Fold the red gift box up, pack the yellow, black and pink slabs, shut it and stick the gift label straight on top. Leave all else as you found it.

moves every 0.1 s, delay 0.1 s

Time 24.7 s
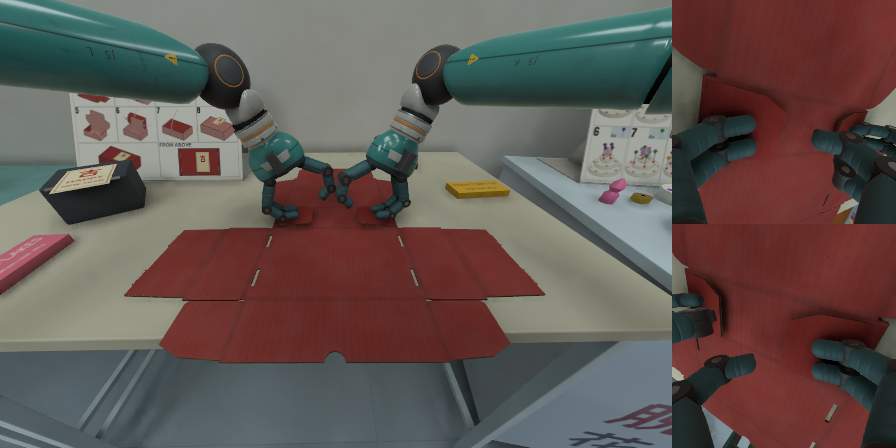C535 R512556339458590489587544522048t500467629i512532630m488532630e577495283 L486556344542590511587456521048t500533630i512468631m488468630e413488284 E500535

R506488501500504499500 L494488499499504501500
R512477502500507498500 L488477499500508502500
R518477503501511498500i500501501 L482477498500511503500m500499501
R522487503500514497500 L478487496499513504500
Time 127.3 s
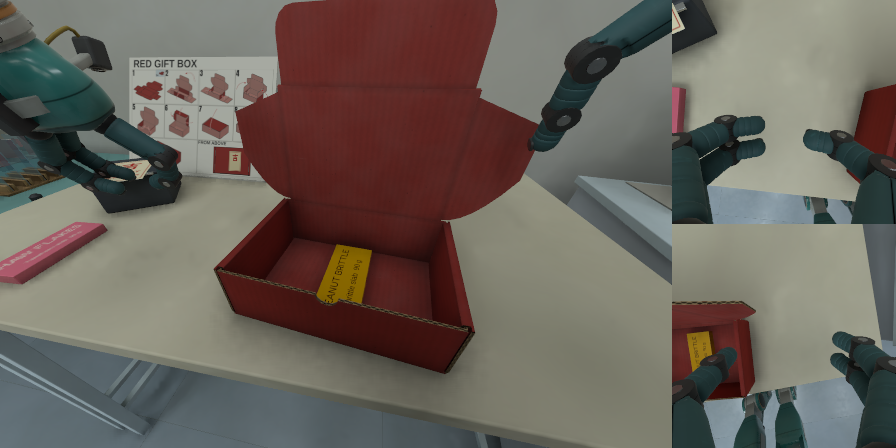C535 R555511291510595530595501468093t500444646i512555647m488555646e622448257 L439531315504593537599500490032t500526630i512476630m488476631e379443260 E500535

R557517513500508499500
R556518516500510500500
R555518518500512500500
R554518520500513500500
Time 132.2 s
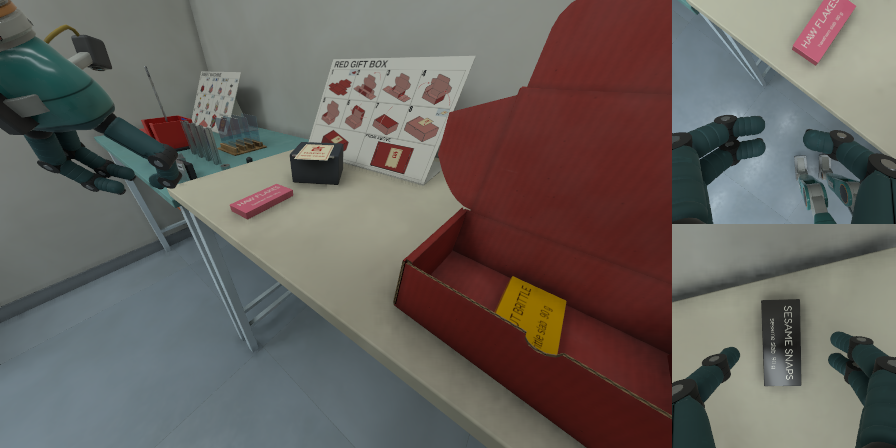C535 R665545328523595519563500422086t500448646i512551647m488551646e629467249 L439531315504593537599500490032t500526630i512476630m488476631e379443260 E500535

R500526501i500497500m500495500
R500520500t500501500m500495500
R500511500t500503500m500497500
Rt500504500
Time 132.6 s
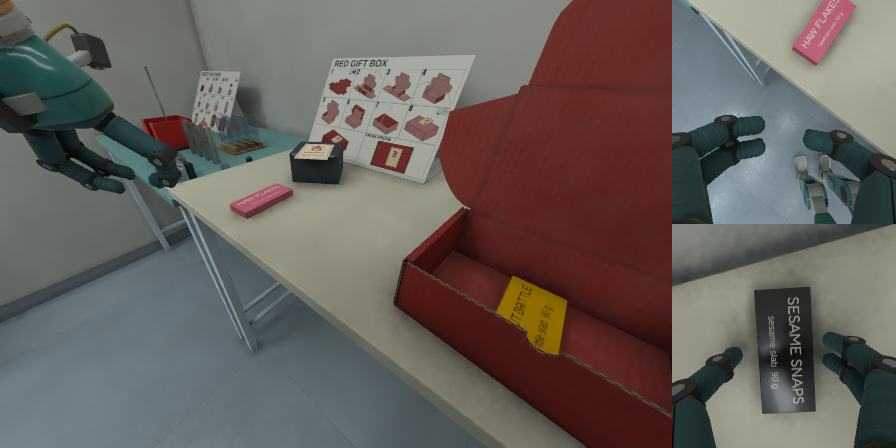C535 R664557329525595518561499421078t500450646i512545647m488546646e627473253 L439530315504593537599500490032t500526630i512476630m488476631e379443260 E500535

Rt500504500i500496500m500496501
Rt500508500i500492500m500492501
R499504500501500501500t500509499i500491499m500490500
R499501501t500515498i500488498m500485499
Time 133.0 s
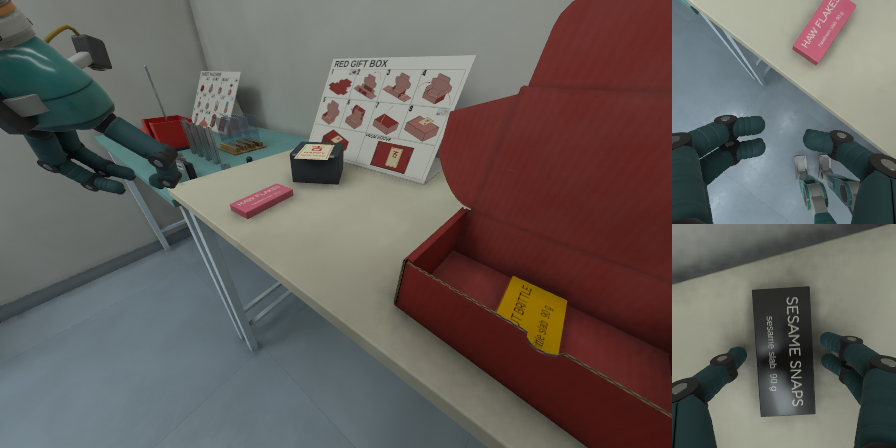C535 R665557328525595518561498421070t500455646i512541647m488545646e627473253 L439531315504593537599500490032t500526630i512476630m488476631e379443260 E500535

R498498501t500516498i500487498m500481499
Rt500515497i500487498m500482498
Rt500514497i500484498m500487499
Rt500516497
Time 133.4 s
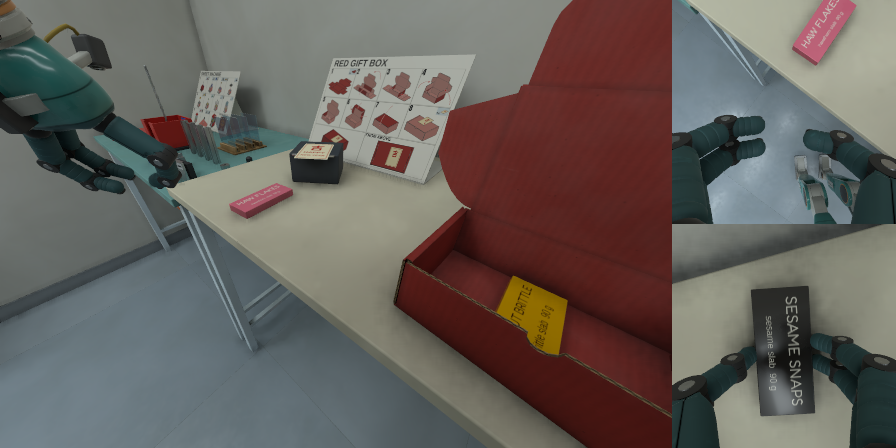C535 R664557328525595518561499421050t500466645i512533646m488533646e627472252 L439530315504593537599500490032t500526630i512476630m488476631e379443260 E500535

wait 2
Rm500488498
R500499500
hold
R500496500
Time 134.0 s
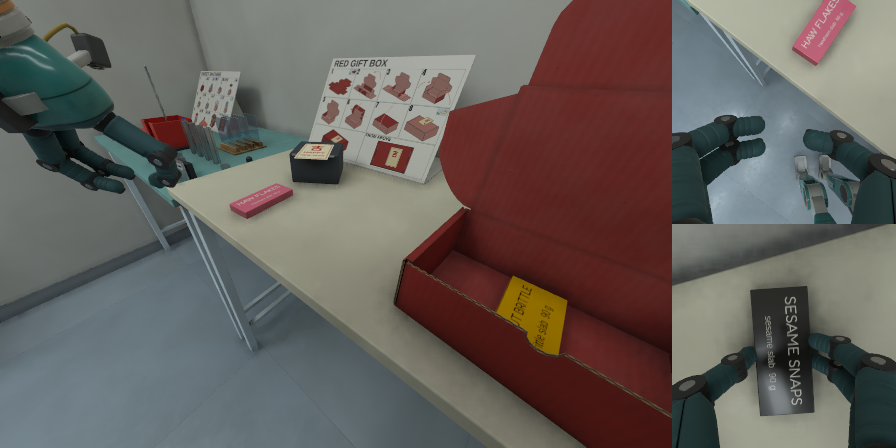C535 R664556328524595519561500421049t500466645i512532646m488532646e627472252 L439530315504593537599500490032t500526630i512476630m488476631e379443260 E500535

R500493500
R500487500
R496482499
R480480493
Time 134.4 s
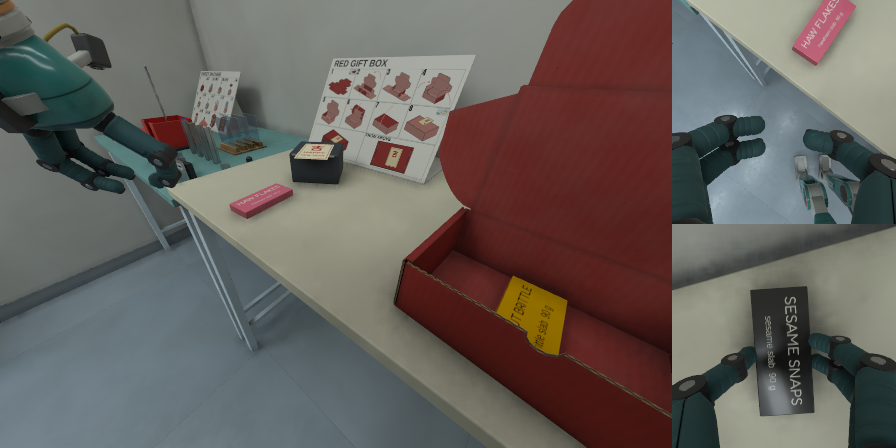C535 R664553328524595519561500421049t500465645i512532646m488532646e628471251 L439530315504593537599500490032t500526630i512476630m488476631e379443260 E500535

R463481487
R454482483
R452482483
R452483484
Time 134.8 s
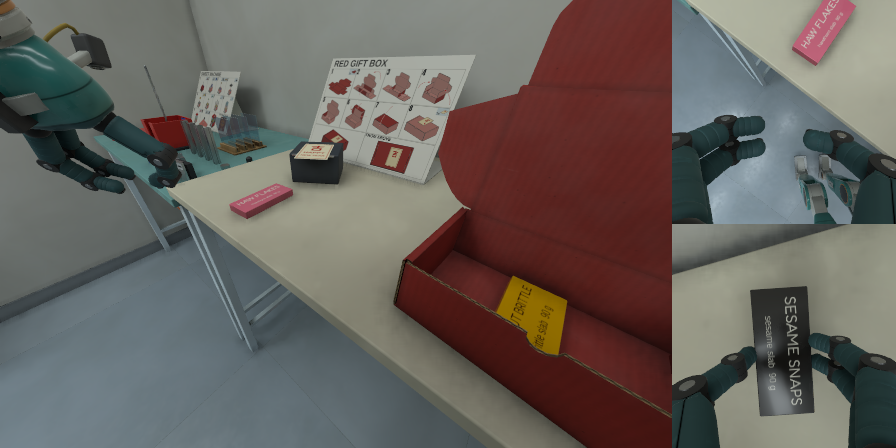C535 R651545324525595519561500421049t500465645i512532646m488532646e632461244 L439530315504593537599500490032t500526630i512476630m488476631e379443260 E500535

R453483484
R453483484
R453482484
R452482484
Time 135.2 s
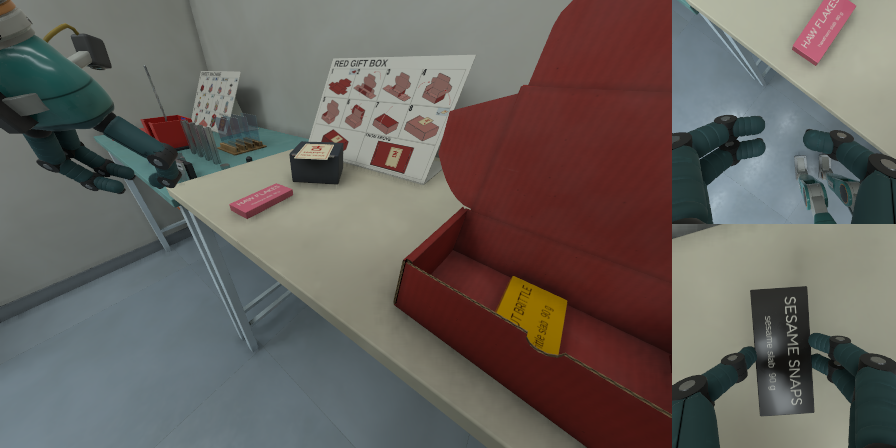C535 R631537317525595519561500421049t500465645i512532646m488532646e633455238 L439530315504593537599500490032t500526630i512476630m488476631e379443260 E500535

R456484485499500501500e498491501
R472490490
hold
hold
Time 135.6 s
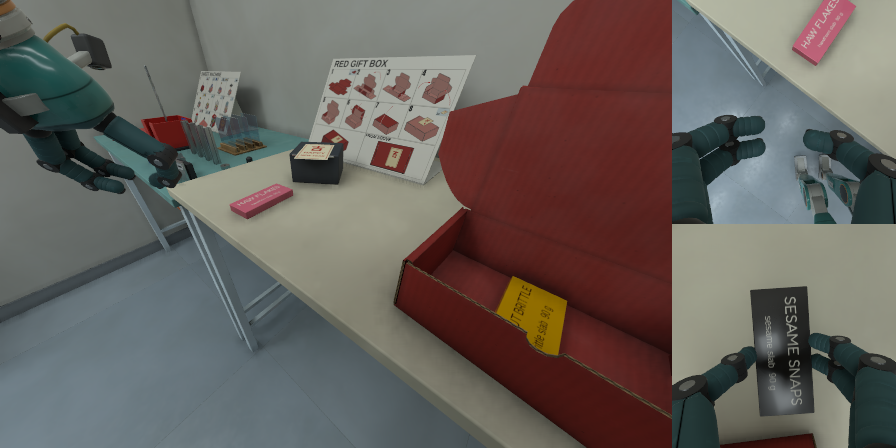C535 R615531312525595519561500421049t500465645i512532646m488532646e633452238 L439530315504593537599500490032t500526630i512476630m488476631e379443260 E500535

hold
hold
hold
B500501497
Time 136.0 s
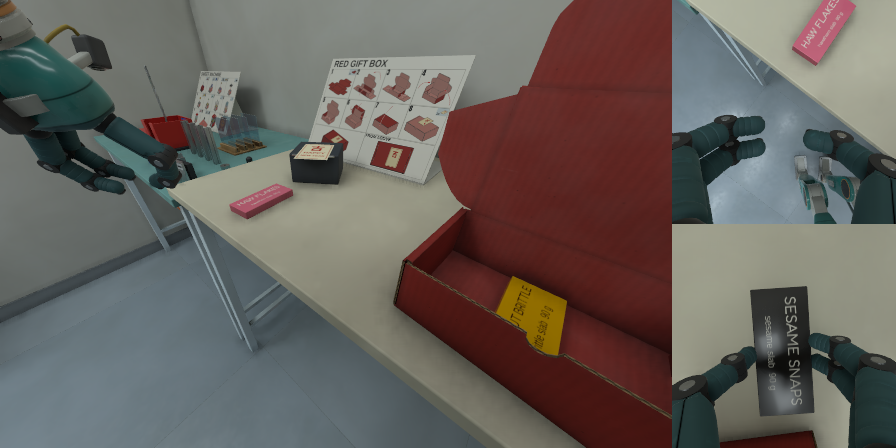C535 R614531311525595518561500421049t500465645i512532646m488532646e633452238 L439530315504593537599500490032t500526630i512476630m488476631e379443260 E500535

B499503490
B497507479
B495512467
B494516456
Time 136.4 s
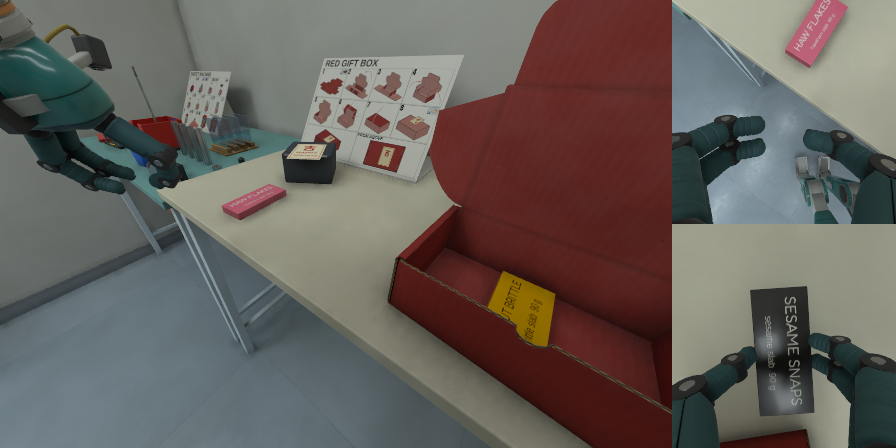C535 R614531311524595518561500421049t500465645i512532646m488532646e633452239 L439530315504593537599500490032t500526630i512476630m488476631e379443259 E500535

B493518447
B493521439
B492524432
B491526426
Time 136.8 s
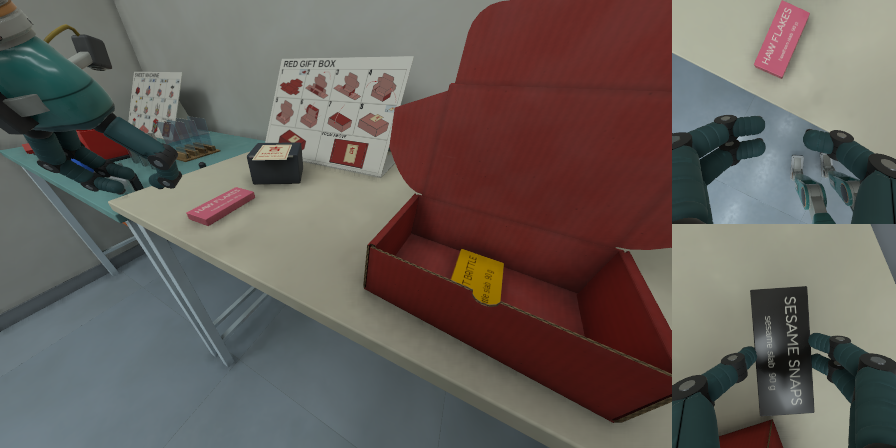C535 R614531311524595518561500421049t500465645i512532646m488532646e633452242 L439530315504593537599500490032t500526630i512476630m488476631e379443258 E500535

B491527423
B491527421
B491528420
R500500501 B491527421
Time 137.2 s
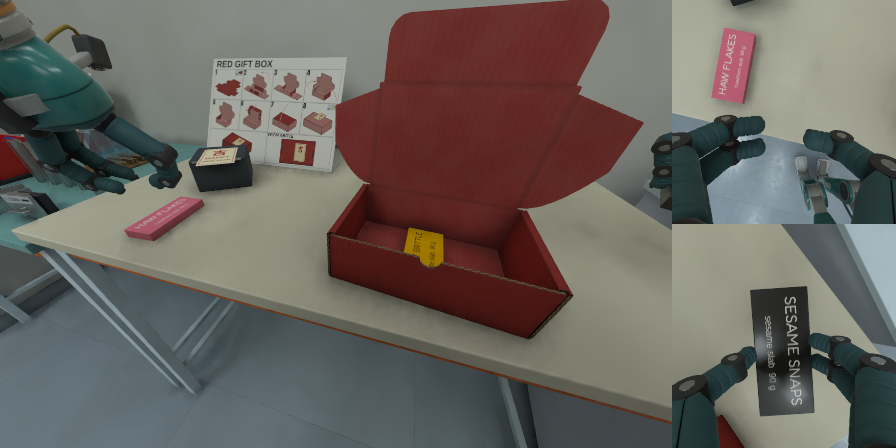C535 R614531311524595519561500421049t500465645i512532646m488532646e633452242 L439530315504593537599500490032t500526630i512476630m488476631e379443257 E500535

B491526425
B491524430
B492522436
B493520444
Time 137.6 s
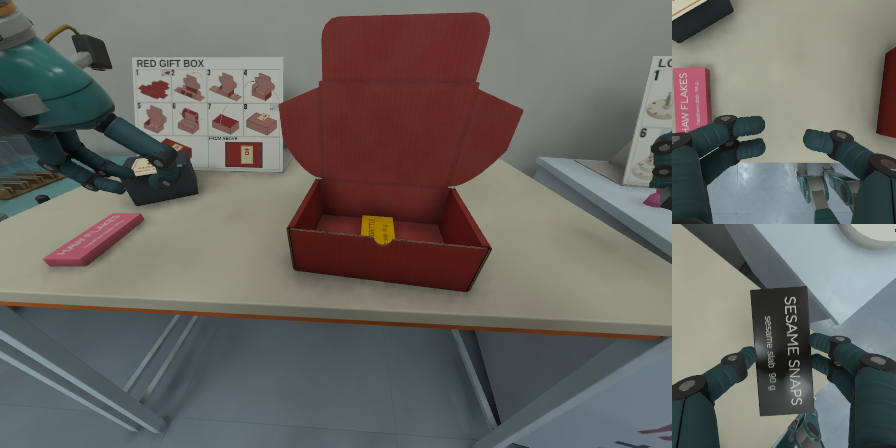C535 R614531311524595519561500421049t500465645i512532646m488532646e633452238 L439530315504593537599500490032t500526630i512476630m488476631e379443260 E500535

B494517453
B495513462
B497509473
B498505484
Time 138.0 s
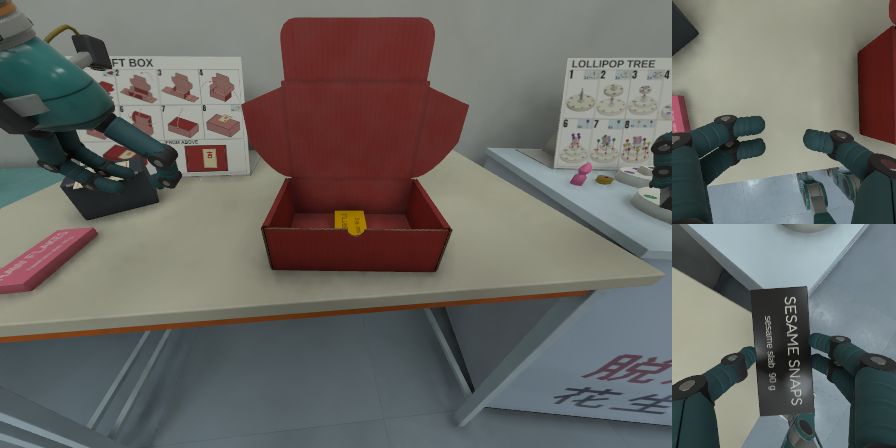C535 R614531311525595519561500421049t500465645i512532646m488532646e633452239 L439531315504593537599500490032t500526630i512476630m488476631e379443259 E500535

hold
hold
hold
hold
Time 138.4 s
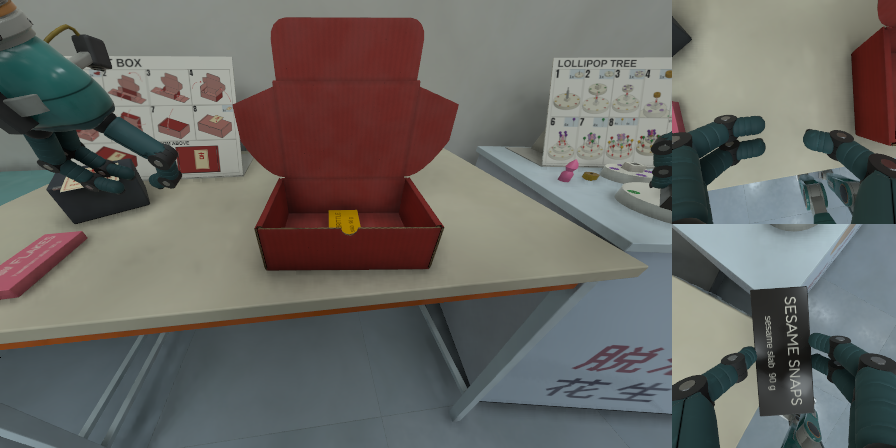C535 R614531311525595518561500421049t500465645i512532646m488532646e633452238 L439530315504593537599500490032t500526630i512476630m488476631e379443260 E500535

hold
R476500500500493500500
R452501500500486500500
R441500501500484500500
R442499502500485500500
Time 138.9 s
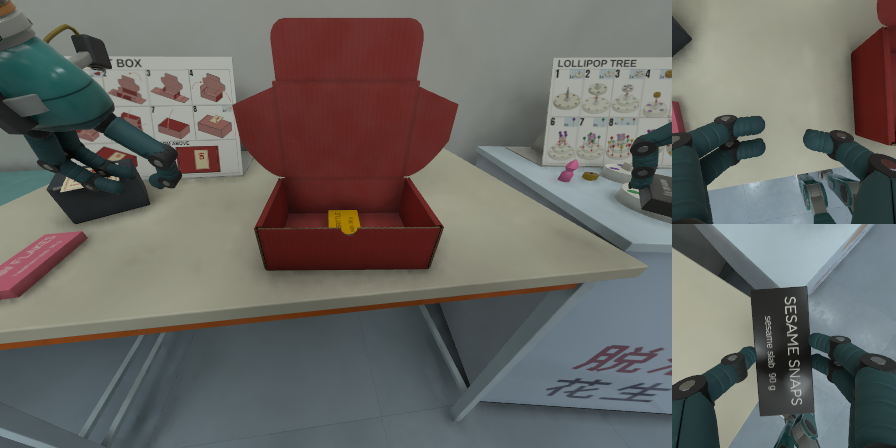C535 R604531312522595521569500427049t500466645i512532646m488532646e632453241 L439530315504593537599500490032t500526630i512476630m488476631e379443260 E500535

R443499502500486500500
R443498503500486500500e482506532
R443498504500486500500e478505534
R443498505500487500500e475507534
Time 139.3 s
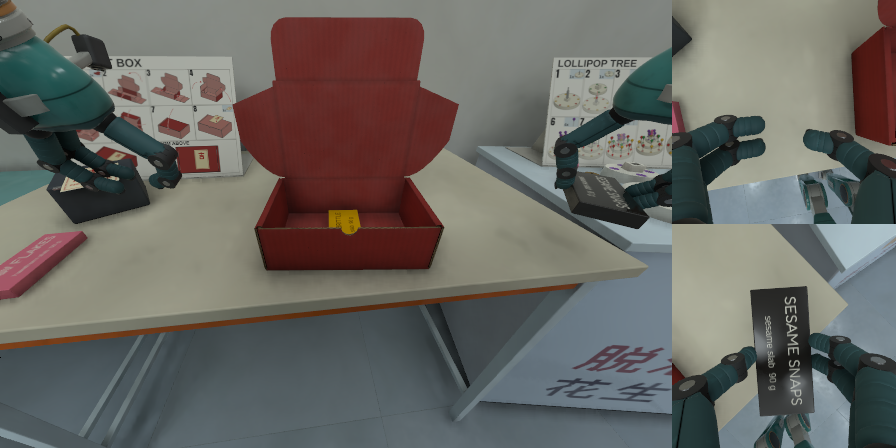C535 R582531313518595525581500442049t500466645i512532646m488532646e626456253 L439530315504593537599500490032t500526630i512476630m488476631e379443260 E500535

R443498505500488501500e472508534
R443499506500487501500e468508534
R443500507500487500500e465508533
R443498508500487500500e462506531
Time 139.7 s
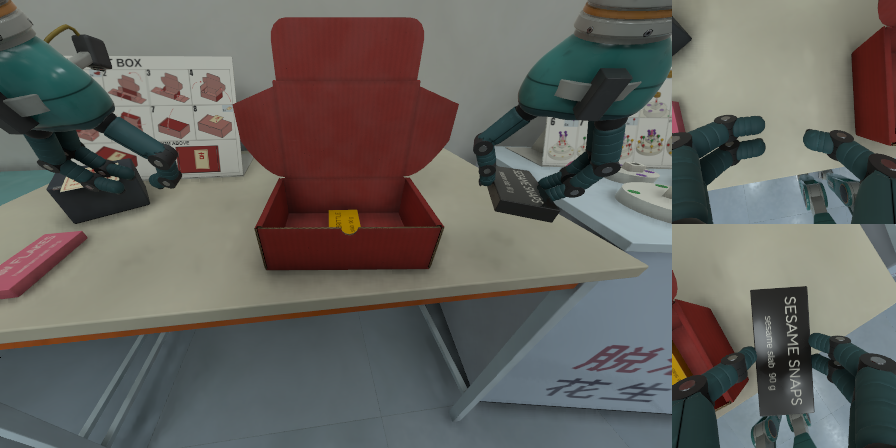C535 R555530315512595528592500461049t500466645i512532646m488532646e614460268 L439531315504593537599500490032t500526630i512476630m488476631e379443261 E500535

R444500508500488500500
R444501509500488500500
R444501511501487501500
R444502512501487501500
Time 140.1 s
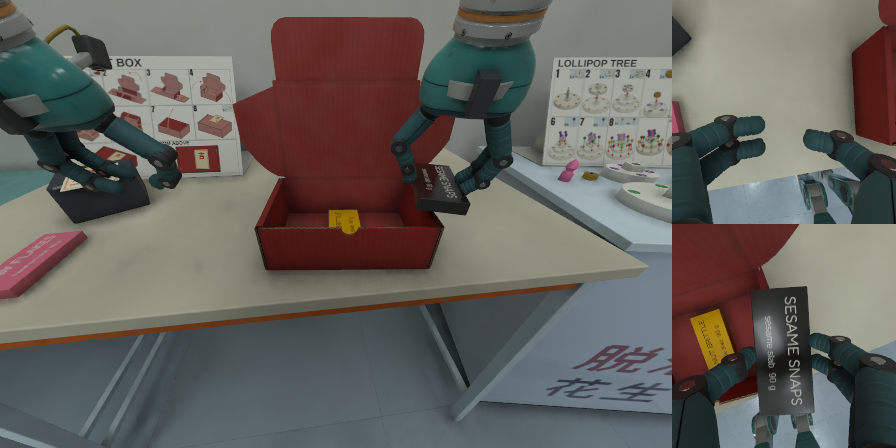C535 R530530319507595530598499478049t500465645i512532646m488532646e597463281 L439530315504593537599500490032t500526630i512476630m488476631e379443260 E500535

R445504513500487500500
R449504513500487500500
R468503508501491501500
R490501503501497501500
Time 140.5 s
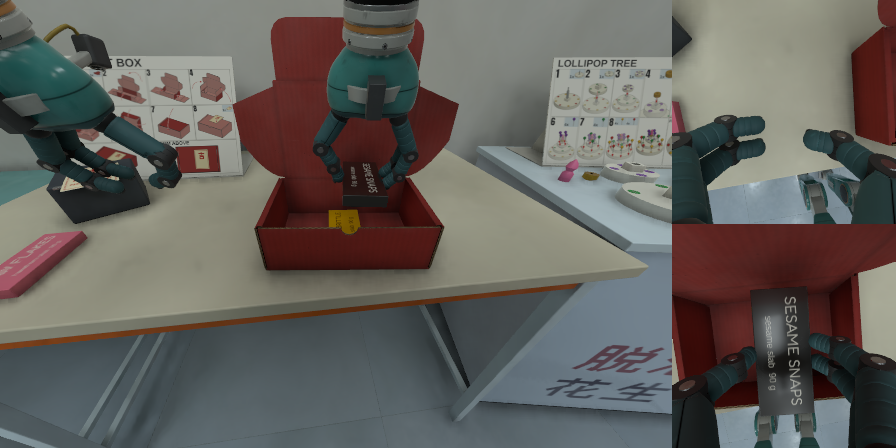C535 R507532325501595530600500498049t500465645i512532646m488532646e578466288 L439530315504593537599500490032t500526630i512476630m488476631e379443260 E500535

hold
hold
R500500499500500500500
hold
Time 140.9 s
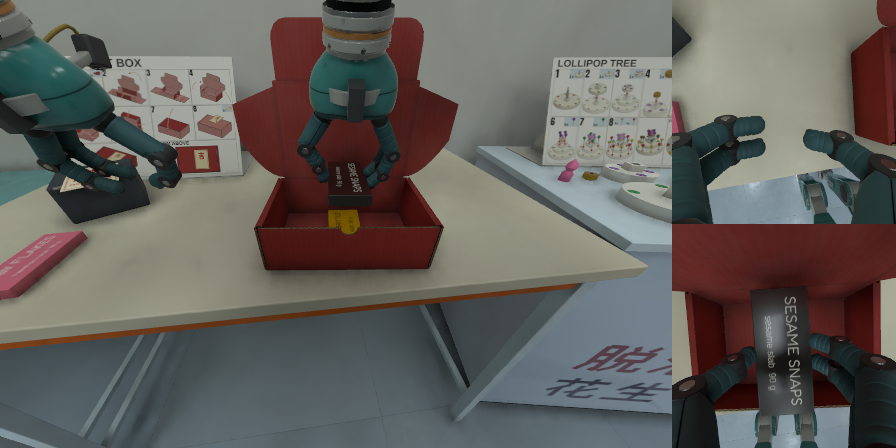C535 R504532326500595531600500500049t500465645i512532646m488532646e576466289 L439530315504593537599500490032t500526630i512476630m488476631e379443260 E500535

R500507500
R501520502
R501529502
R500528502
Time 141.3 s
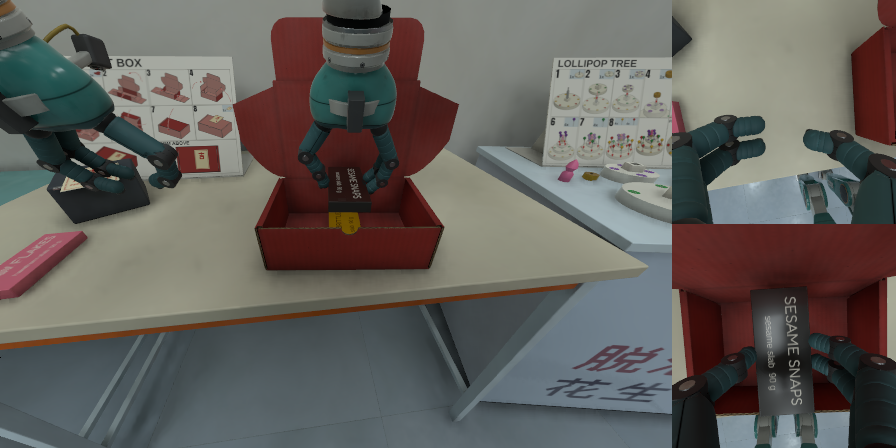C535 R504534326500595531600500500049t500465645i512532646m488532646e576468289 L439530315504593537599500490032t500526630i512476630m488476631e379443260 E500535

R499525501
R500523500
R500519499
R500514500
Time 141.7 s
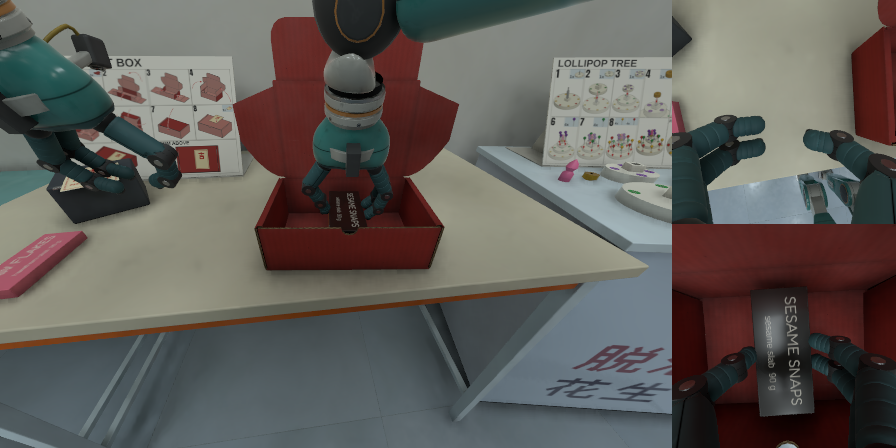C535 R504547326500595531600500500049t500465645i512532646m488532646e574475289 L439530315504593537599500490032t500526630i512476630m488476631e379443260 E500535

R500509500
hold
R500501500
hold
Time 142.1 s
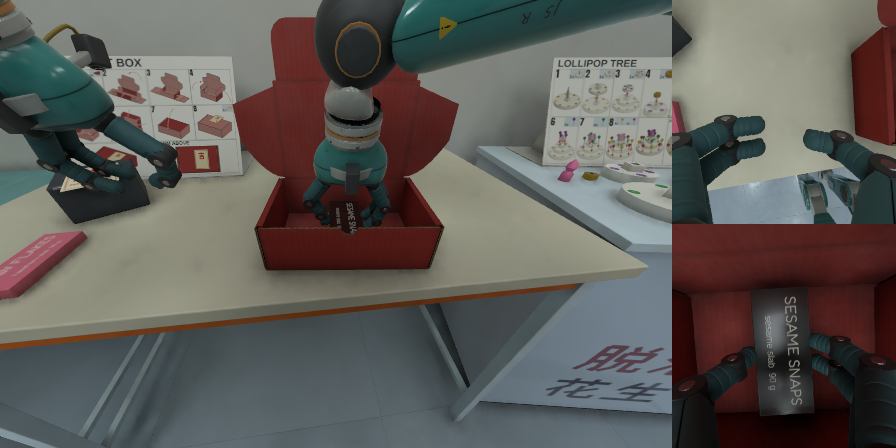C535 R504552326500595531600500500049t500465645i512532646m488532646e574477288 L439530315504593537599500490032t500526630i512476630m488476631e379443260 E500535

hold
Lt500501502i500498502m500498502
Lt500511511i500488511m500488511
Lt500528517i500470517m500469517
Lt500538514i500462514m500462514
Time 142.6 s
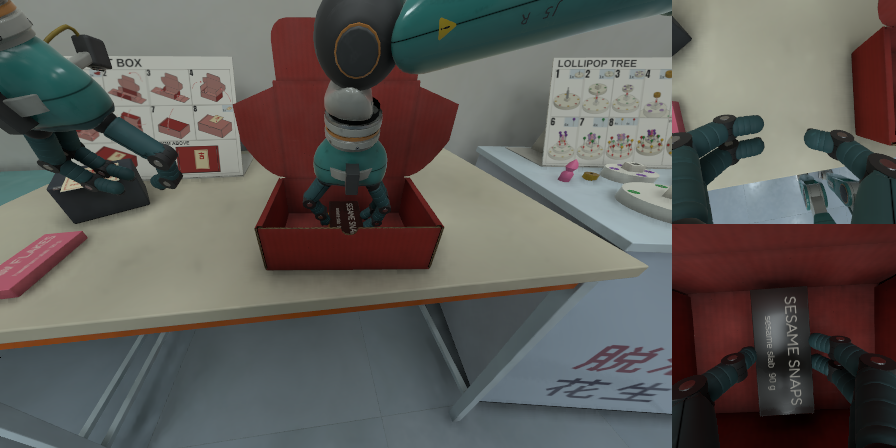C535 R504552326500595531600500500049t500465645i512532646m488532646e574477288 L439531315504593537599500490039t500528633i512472634m488472635e379443260 E500535

Lt500534506i500468506m500468506
Lt500520500m500483500
Lt500512498i500489499m500489498
Li500494499
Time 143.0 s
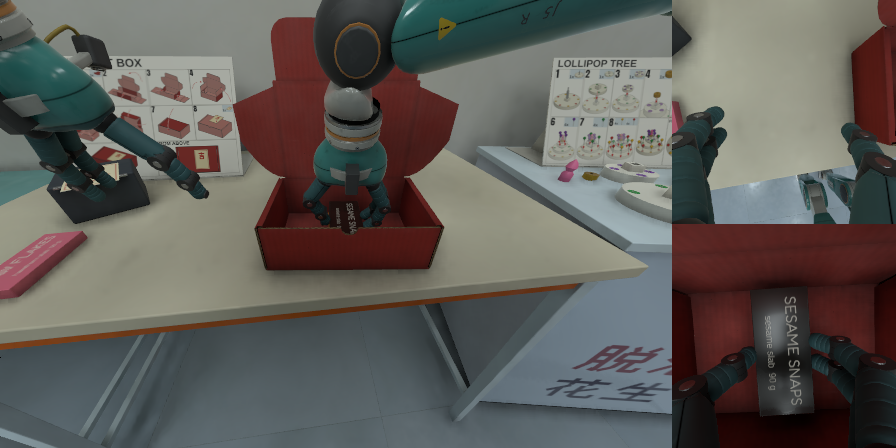C535 R504552326500595531600500500049t500465645i512532646m488532646e574477288 L439530315504593537599500490120t500569647i512432648m488432648e379443260 E500535

hold
Rt500508499i500493499m500494499
R501500500t500499500i500499500m500499500
R501499500t500499500i500502500m500502500
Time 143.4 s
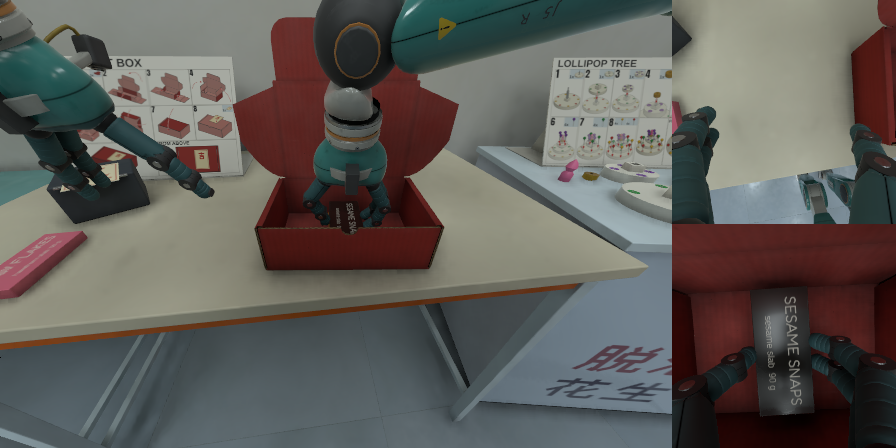C535 R504552326500595531600500500050t500465645i512532646m488532646e574477288 L439530315504593537599500490126t500575646i512426647m488426647e379443260 E500535

R500498500t500498500i500503500m500503500
Rt500497500i500504500m500504500
R500498500t500493500i500509500m500508500
R500495500t500485500i500516500m500516500
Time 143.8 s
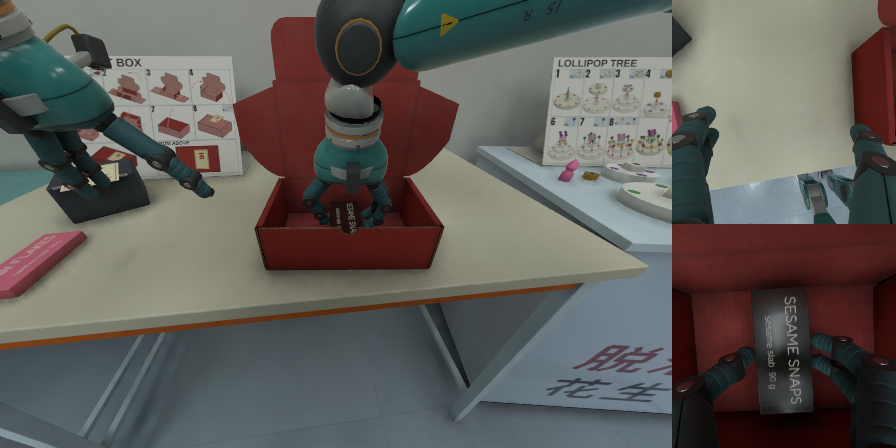C535 R504551326500595531600500500055t500462645i512534646m488535646e574477288 L439530315504593537599500490126t500576646i512426647m488426647e379443260 E500535

R500490500t500484500i500518500m500518500e500490501
R500481500
R500470500i500507500
R499462500
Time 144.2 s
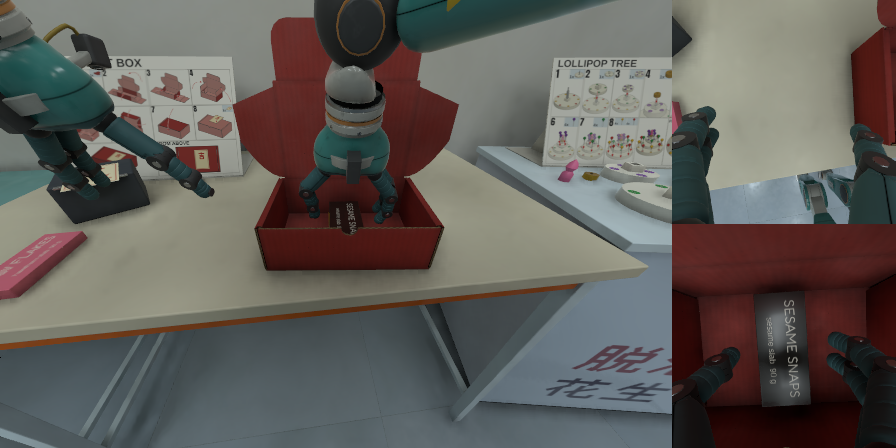C535 R504547326500595531600500500089t500446645i512552647m488552647e575474289 L439530315504593537599500490126t500576646i512426647m488426647e379443260 E500535

R500460500
R500469499
R500485500
hold
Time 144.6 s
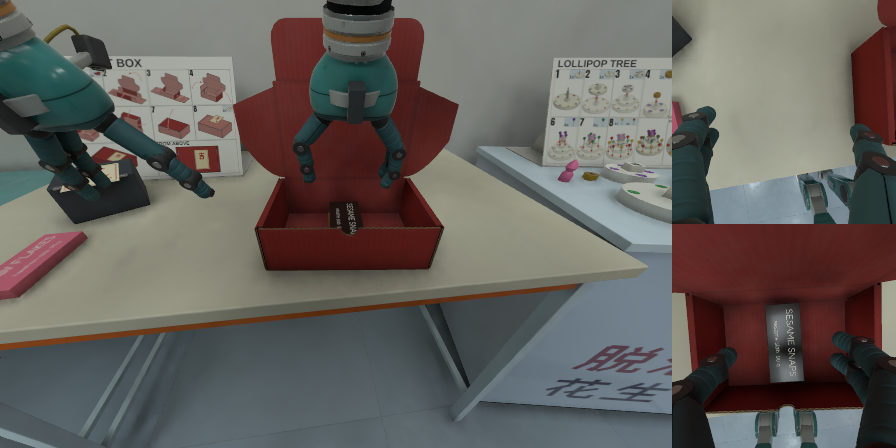C535 R504531326499595531600500500093t500444645i512554647m488555647e576465289 L439531315504593537599500490126t500576646i512426647m488426647e379443260 E500535

hold
hold
hold
hold
Le496510499
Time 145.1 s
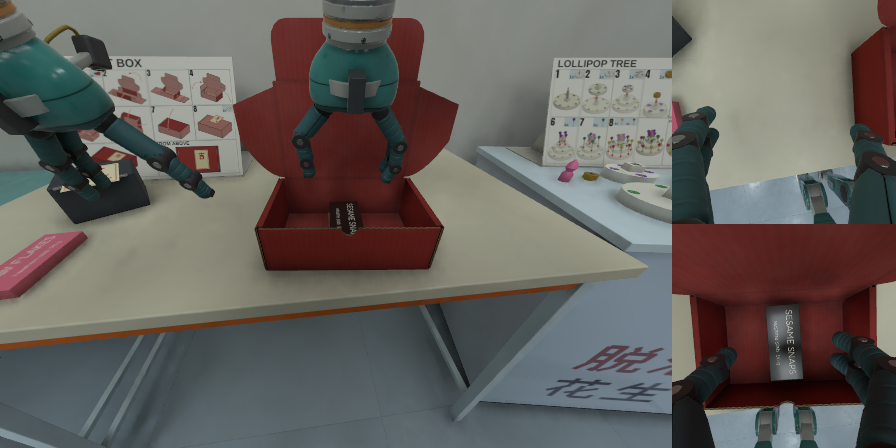C535 R504530326500595531600500500093t500444645i512554647m488555647e576465289 L439531315504593537599500490126t500576646i512426647m488426647e379443260 E500535

L501500500e492519497
Le491523497
Le492522496
Le493525497
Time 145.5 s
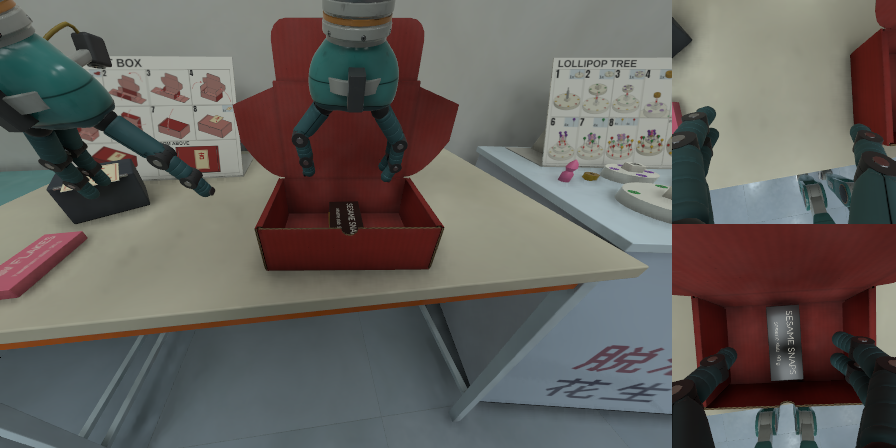C535 R504530326500595531600500500093t500444645i512554647m488555647e576464289 L439530315503593537600500490126t500576646i512426647m488426647e377449259 E500535

L501499501e494523496
Le495525497
Le495525496
Le495526496
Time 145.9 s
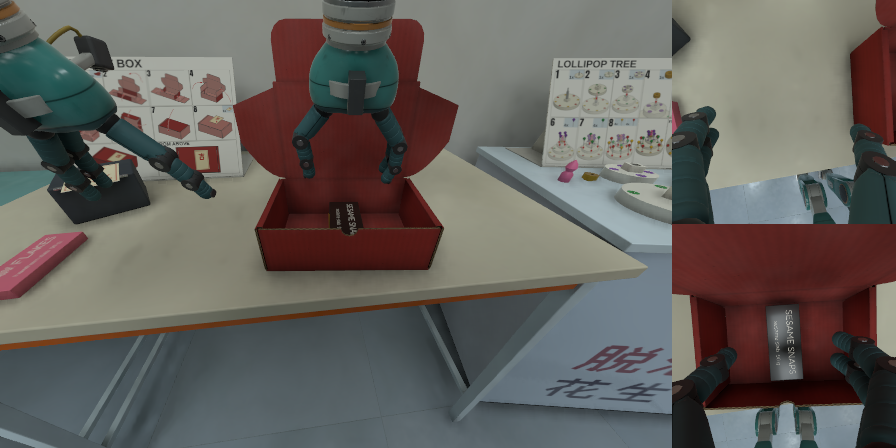C535 R504531326500595531600500500093t500444645i512554647m488555647e576465289 L439531315503593537600500490126t500576646i512426647m488426647e374460258 E500535

Le497527496
Le498529497
Le500529496
L501501500e501531497
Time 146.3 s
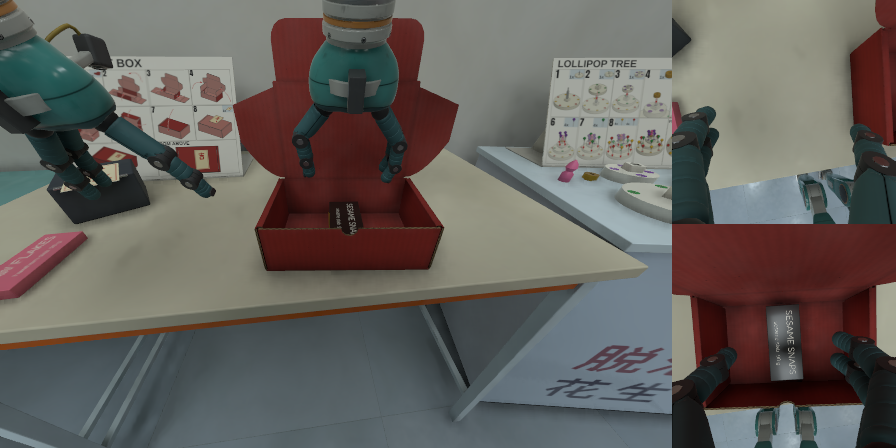C535 R504530326500595531600500500093t500444645i512554647m488555647e576464289 L439530315503593537600500490126t500576646i512426647m488426647e373471256 E500535

Le503531496
L501502500500501500500e505535496
Le507536496
L500501500500500500500e510537497
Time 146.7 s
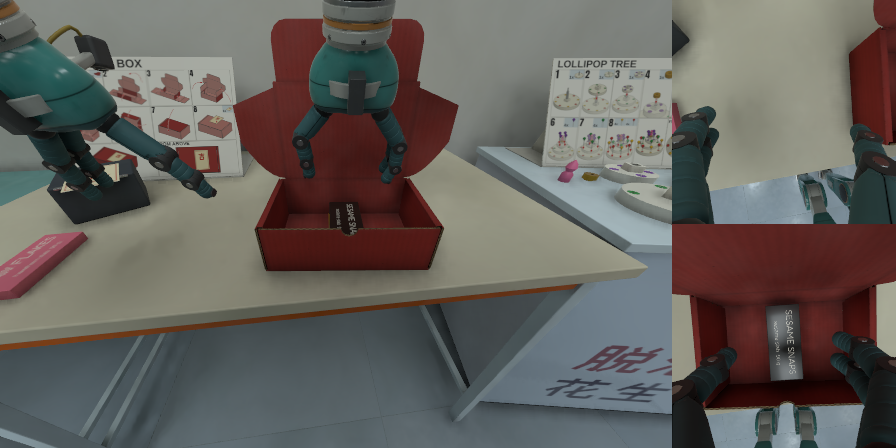C535 R504531326500595531600500500093t500444645i512554647m488555647e576465289 L439531315504593537599500490126t500576646i512426647m488426647e374485255 E500535

Le513537497
Le516537497
Le515531497
hold
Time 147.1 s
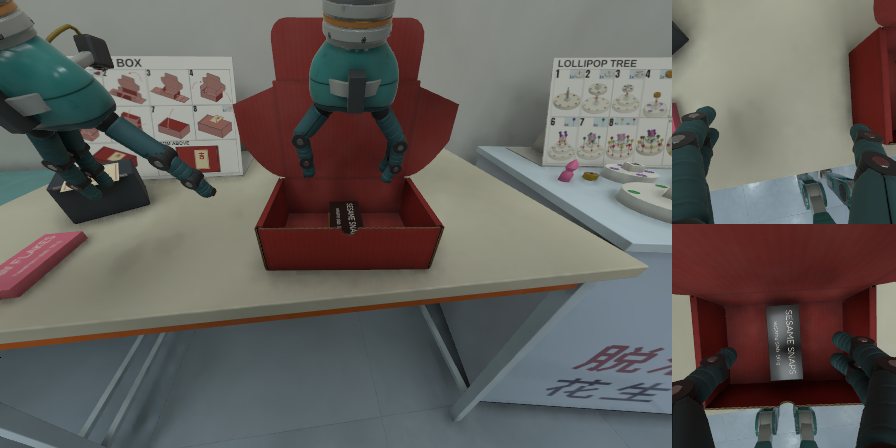C535 R504530326500595531600500500093t500444645i512554647m488555647e576465289 L439530315504593537599500490126t500576646i512426647m488426647e379501253 E500535

hold
hold
R523500494 L475503497499496500500t500495500i500504500m500504500e487498484
R545499489 L450506495498492500500t500488500i500512500m500512500e475493468
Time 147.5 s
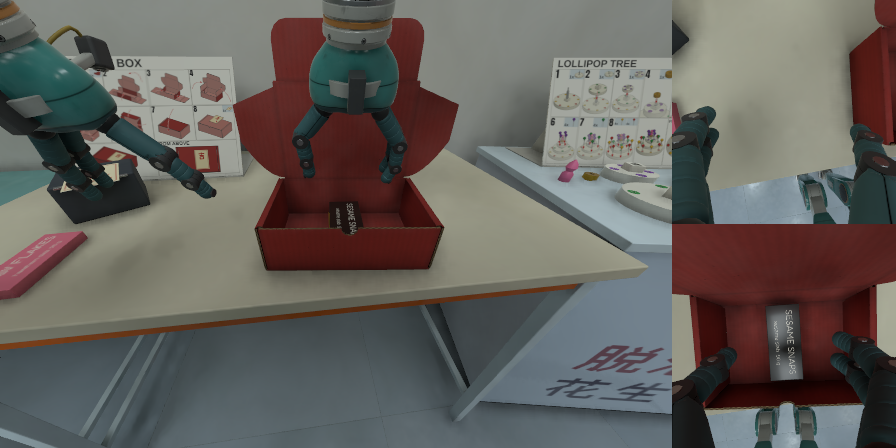C535 R504530326500595531600500500093t500444645i512554647m488555647e576465289 L439531315504593537599500490126t500576646i512426647m488426647e381505253 E500535

R555498486 L439507493498491500500e471489460
R555498486 L439506493498491500500t500491499i500510499m500510499e474487461
R554500486 L438508493498491500500t500493499i500508499m500504499e478487463
R554500487 L438508494498491500500t500494500i500504500m500504500e482487466
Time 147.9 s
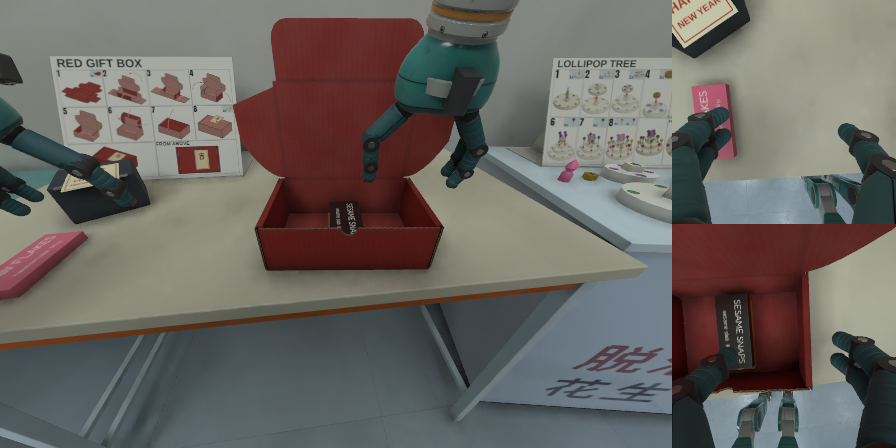C535 R528530320499595532600500500093t500444645i512554647m488555647e596462281 L412534312499594534600500504105t500562646i512440647m488440647e370500238 E500535

R554500487 L439507494498491500500t500498500i500499500m500501500e486487469
R554501486 L443506494498491500500t500501501i500503501m500505501e490489475
R554503486 L464504496t500501500i500503500m500503500
R550505487 Li500501500m500501500
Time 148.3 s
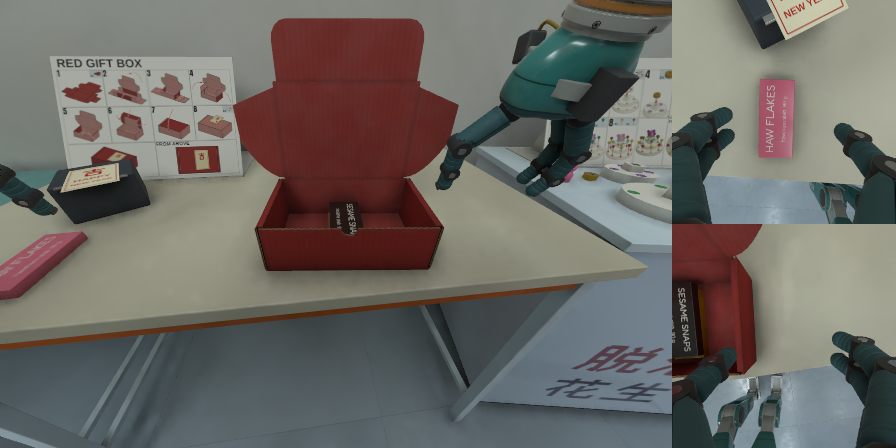C535 R551530314500595531600500500093t500444645i512555647m488555647e615459267 L387537310496595531599499516099t500559646i512443647m488443647e364495225 E500535

R531503492 L500500500500499501500t500495500i500502500m500503500
R511501497 L501500500t500499500i500499500m500501500
Lt500496500i500503500m500503500
Lt500499500i500500499m500499500
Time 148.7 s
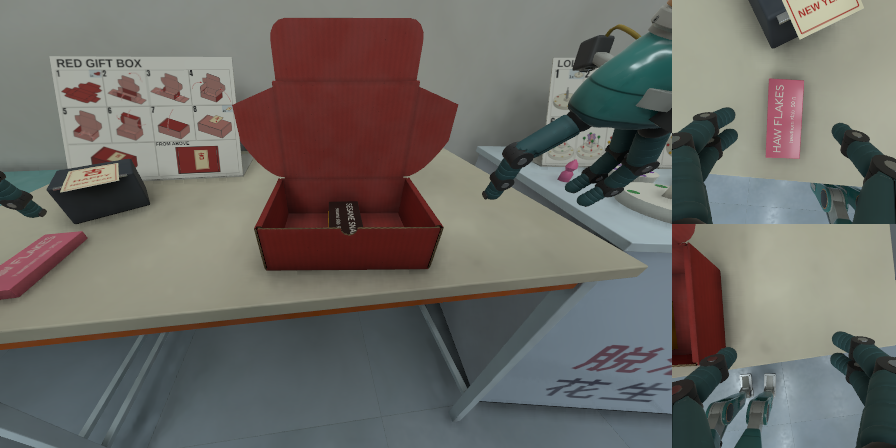C535 R562531311499595531600500501093t500444645i512555647m488555647e624457255 L386536310495595531599500517095t500557646i512445647m488445647e363495223 E500535

Lt500497500i500502500m500502500
Lt500500499i500499500m500499500
R500500501
L501500500t500501500
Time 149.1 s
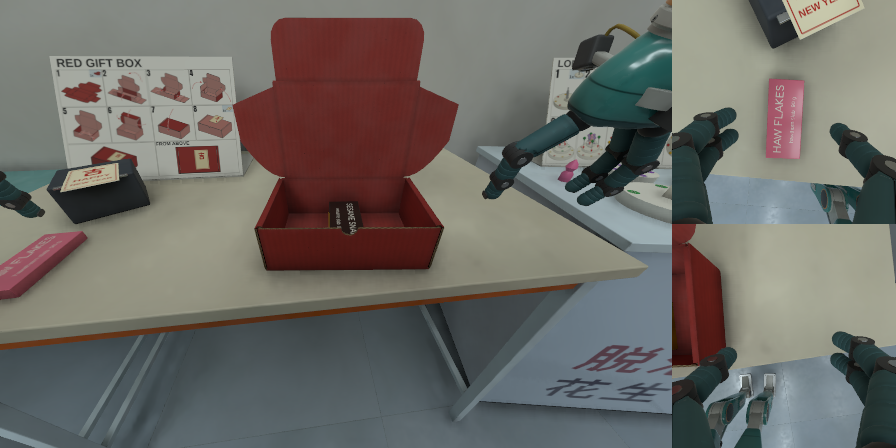C535 R562531311500595531600500500093t500444645i512555647m488555647e624457256 L386536310495595531599500517092t500555646i512446647m488446647e363495223 E500535

R500500501 Lt500501500
hold
hold
L501517500t500495500i500504500m500504500
L502535500i500510500m500510500
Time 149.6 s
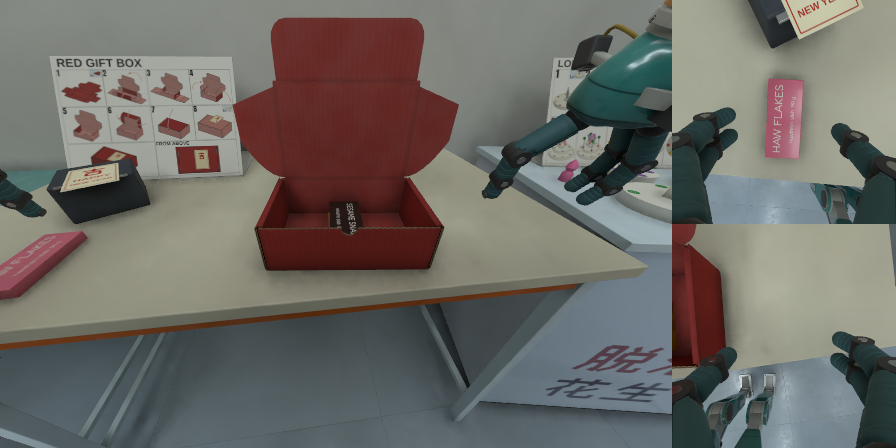C535 R562531311500595531600500500093t500444645i512555647m488555647e624457256 L387536310495595531599500517093t500556645i512445647m488445647e363495223 E500535

L502540500t500495500m500505500
L501533500i500504500m500505500
L500526500i500503500m500503500
L500520499t500498500
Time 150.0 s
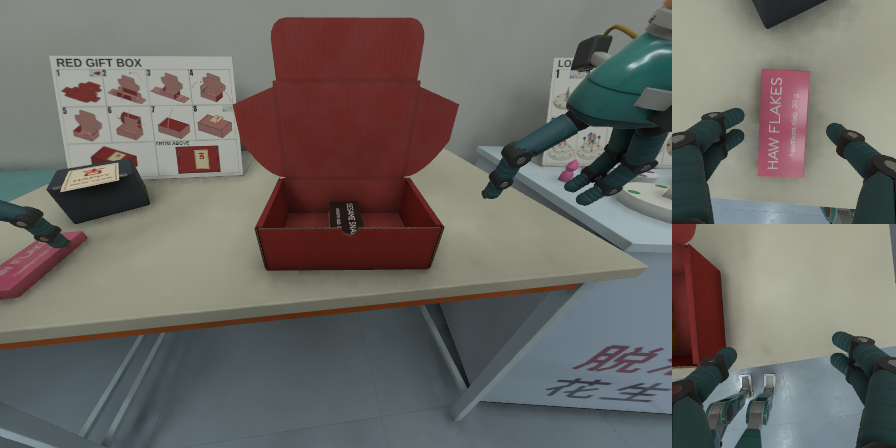C535 R562531311500595531600500500093t500444645i512555647m488555647e624457256 L387551310495595530599500517081t500551645i512454647m488452647e365501222 E500535

L500510500t500496500m500502500
Lt500499500i500500499
Lt500497500i500503500m500504500
Lt500495500i500505500m500506500
